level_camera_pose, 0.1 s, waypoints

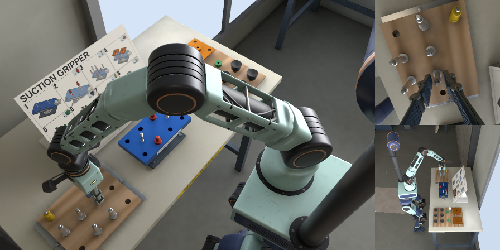R -269 926 396, 0 100 0, -78 0 63, 28. Base. Camera 1794, 0 82 57, 100 0 0
R433732349500600500422500563028 B500500500

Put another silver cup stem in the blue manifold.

R433731349500600500423500564028
